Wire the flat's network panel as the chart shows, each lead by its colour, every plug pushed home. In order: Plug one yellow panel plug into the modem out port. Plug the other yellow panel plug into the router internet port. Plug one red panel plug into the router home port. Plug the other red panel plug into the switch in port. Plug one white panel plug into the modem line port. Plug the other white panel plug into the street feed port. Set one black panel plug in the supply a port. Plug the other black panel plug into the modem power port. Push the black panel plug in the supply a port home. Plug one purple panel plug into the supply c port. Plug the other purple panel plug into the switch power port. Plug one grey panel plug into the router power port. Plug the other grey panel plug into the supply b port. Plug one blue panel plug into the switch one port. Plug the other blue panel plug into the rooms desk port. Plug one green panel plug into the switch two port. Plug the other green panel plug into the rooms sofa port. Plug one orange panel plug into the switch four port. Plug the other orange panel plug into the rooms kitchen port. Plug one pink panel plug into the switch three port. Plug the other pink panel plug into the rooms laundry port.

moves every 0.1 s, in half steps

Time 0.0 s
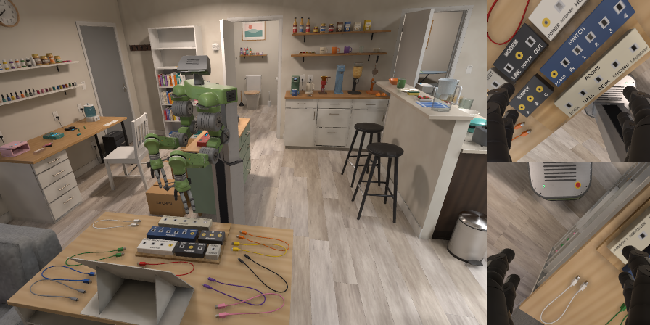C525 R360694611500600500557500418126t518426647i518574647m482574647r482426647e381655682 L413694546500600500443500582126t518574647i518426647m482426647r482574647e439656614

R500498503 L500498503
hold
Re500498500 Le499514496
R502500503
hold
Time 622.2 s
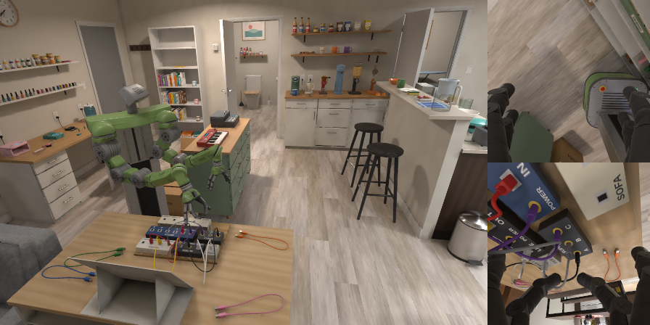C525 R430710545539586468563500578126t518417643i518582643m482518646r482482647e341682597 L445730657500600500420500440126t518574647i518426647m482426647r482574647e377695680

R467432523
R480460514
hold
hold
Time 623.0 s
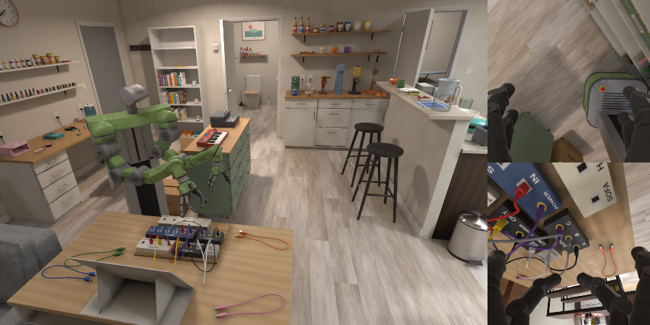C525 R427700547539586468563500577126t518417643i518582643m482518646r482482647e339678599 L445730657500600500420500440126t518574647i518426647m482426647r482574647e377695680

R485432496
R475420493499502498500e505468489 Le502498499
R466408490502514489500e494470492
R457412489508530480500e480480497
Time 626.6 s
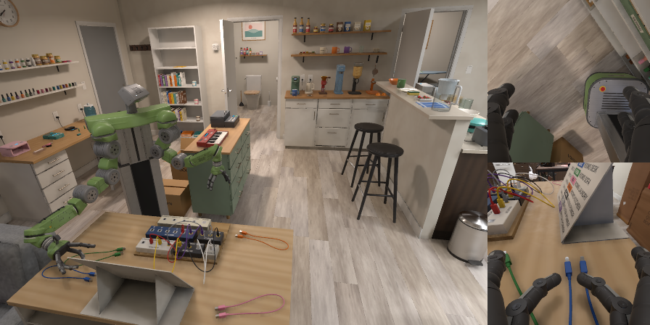C525 R298728484588540474471500404126t518417643i518582643m482518646r482482647e268691573 L445730657500600500420500440126t518574647i518426647m482426647r482574647e377695680

hold
hold
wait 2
R502498503
hold
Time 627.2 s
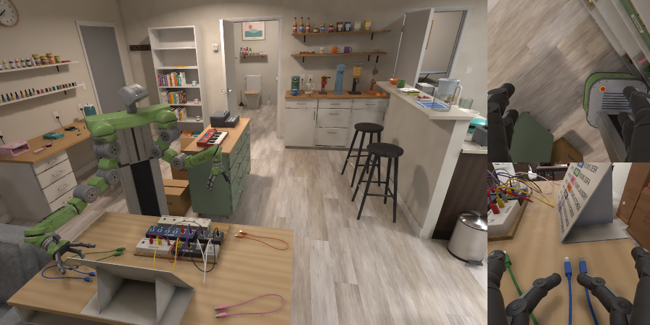C525 R298728485587541473471499404126t518417643i518582643m482518646r482482647e268691573 L445730657500600500420500440126t518574647i518426647m482426647r482574647e377695680

R502498503
hold
hold
R512508499500502500500
R522520496500506500500
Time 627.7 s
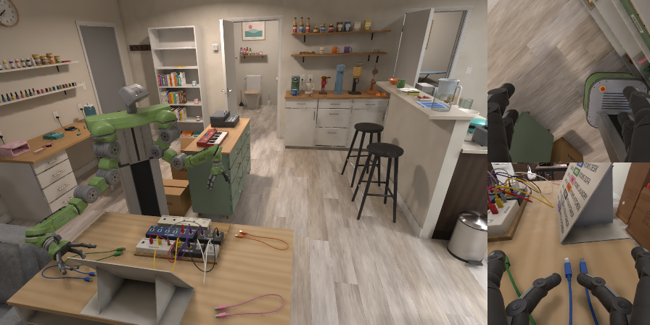C525 R300730484587541473470500405126t518417643i518582643m482518646r482482647e269692574 L445730657500600500420500440126t518574647i518426647m482426647r482574647e377695680

R536534492500508500500
R540538491500510500500
R528540495
R512540499500504500500
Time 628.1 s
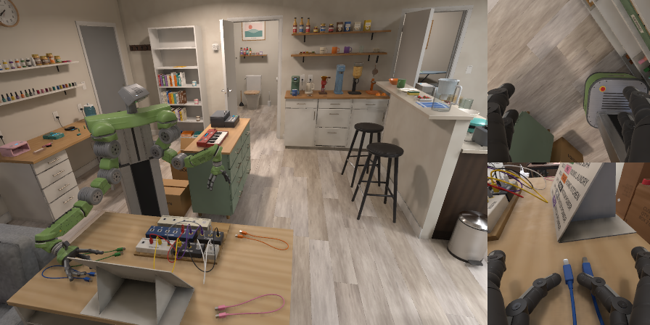C525 R306738482586541468465500406126t518417643i518582643m482518646r482482647e272696575 L445730657500600500420500440126t518574647i518426647m482426647r482574647e377695680

R500530500
R500522503
R500510503
hold
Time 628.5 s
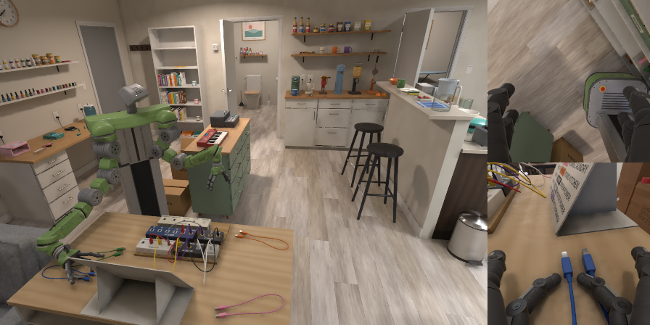C525 R306742482586541468465500406126t518417643i518582643m482517646r482482647e272697575 L445730657500600500420500440126t518574647i518426647m482426647r482574647e377695680

Rm500501501
hold
Rm500491501r500509500
Rm500482497r500519496
Rm500480495
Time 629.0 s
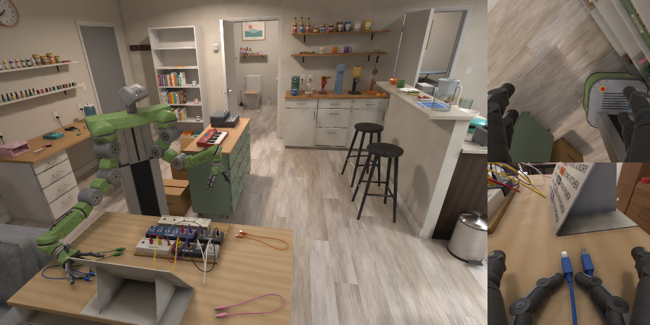C525 R306742482585541468465500406126t518417643i518582643m482512647r482490646e272698575 L445730657500600500420500440126t518574647i518426647m482426647r482574647e377695680

Rm500477491
Rm500475487
Rm500474486
hold
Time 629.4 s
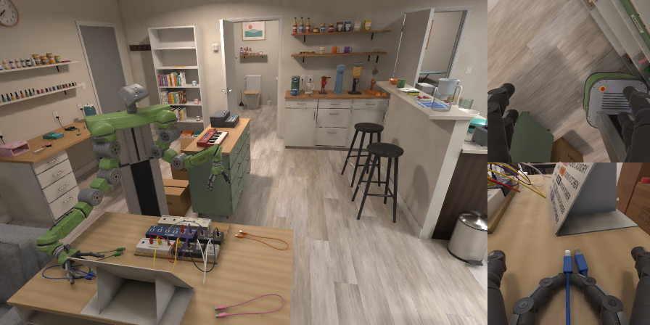C525 R306742482585541468465500406126t518416643i518582643m482507647r482490647e272697575 L445730657500600500420500440126t518574647i518426647m482426647r482574647e377695680

Rm500477487
Rm500478487
Rm500480488
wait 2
Rm500491493r500516491
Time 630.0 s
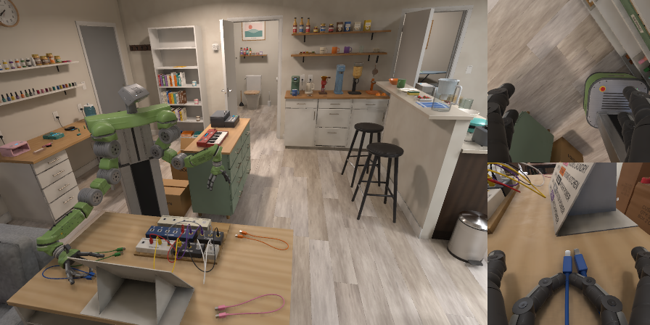C525 R306742482585541468465500406126t518416643i518582643m482507647r482489647e272697575 L445730657500600500420500440126t518574647i518426647m482426647r482574647e377695680

hold
hold
Rr500513493
Rm500487494r500512494
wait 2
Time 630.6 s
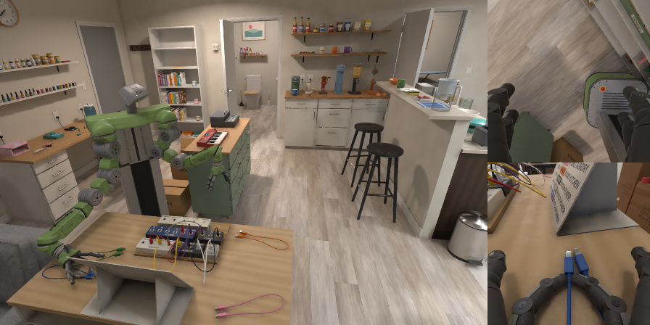C525 R306742482585541468465500406126t518416643i518582643m482509645r482491645e272698575 L445730657500600500420500440126t518574647i518426647m482426647r482574647e377695680

hold
hold
R498480501
R498460501499500498500
R496436501499502491500
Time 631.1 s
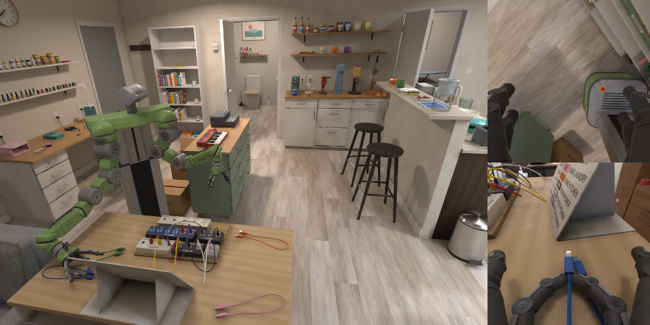C525 R306737482586540467465500407126t518416643i518582643m482509645r482491645e272697575 L445730657500600500420500440126t518574647i518426647m482426647r482574647e377695680

R492422503496502481500
R486404500490504463500
R481392501488506445500
R478382501486508439500
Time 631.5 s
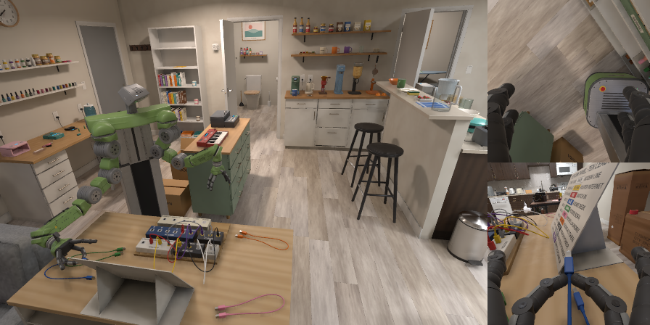C525 R303716482592512462462505408126t518416643i518582643m482509645r482491645e270695577 L445730657500600500420500440126t518574647i518426647m482426647r482574647e377695680

R477378502487508440500
R480376502486506446500
R481376501487504450500
R481374501487504458500
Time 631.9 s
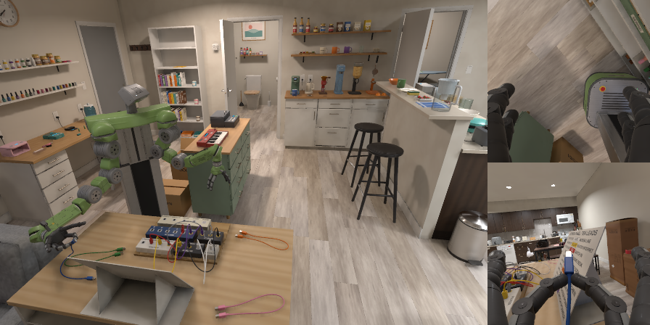C525 R299691481588476459461512409126t518416643i518582643m482509645r482491645e270696579 L445730657500600500420500440126t518574647i518426647m482426647r482574647e377695680

R483372500488502467500
R484372502490500475500
R487370502491498484500
R488372504493498493500e493476487 Le500498500
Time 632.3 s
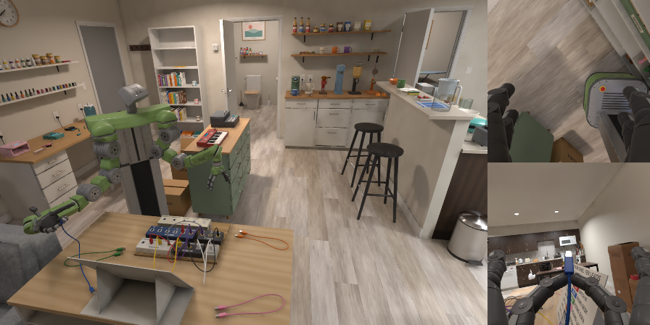C525 R296664481584461461463511408126t518416643i518582643m482509645r482491645e270692578 L445730657500600500420500440126t518574647i518426647m482426647r482574647e377695680

R489368505494496502500
R491368504497492512500
R495368503501490522500
R498368504502488530500
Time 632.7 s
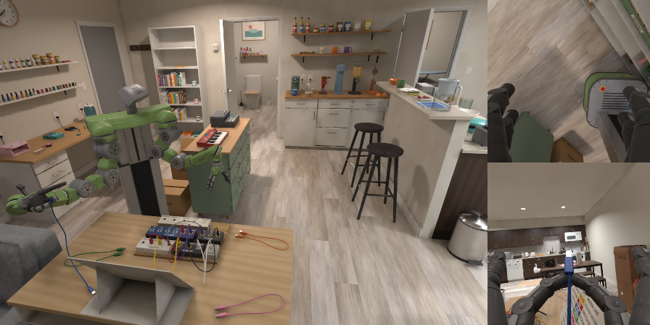C525 R294638482589470467467507406126t518416643i518582643m482509645r482491645e266682572 L445730657500600500420500439126t518574647i518426647m482426647r482574647e377694680

R499368506503488535500
R501366504504488539500
R502370503505488541500
R505376504505488541500
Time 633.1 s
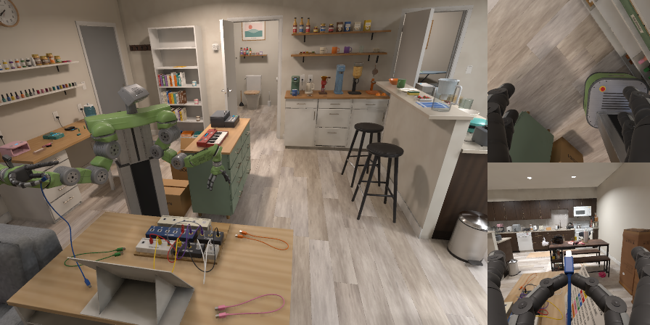C525 R294613482597496476476501403126t518416643i518582643m482509645r482491645e260656561 L445730657500600500420500440126t518574647i518426647m482426647r482574647e377694680

R506386505504488536500e489346461 Le500502500
R506404505504492526500
R503422505502496516500
R502444503500500507500e498450487 Le500504500
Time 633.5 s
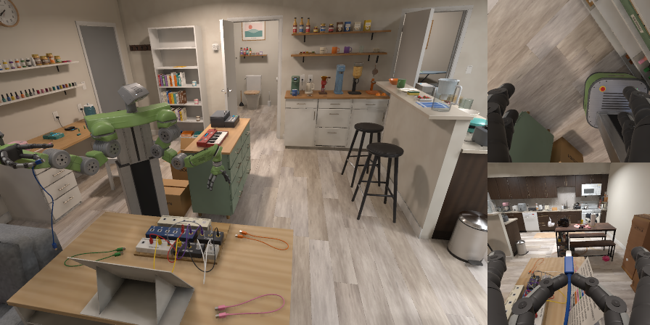C525 R295595482597513482482500402126t518416643i518582643m482509645r482491645e259629555 L445730657500600500420500440126t518574647i518426647m482426647r482574647e377695681

R501456504
R500476503
hold
hold
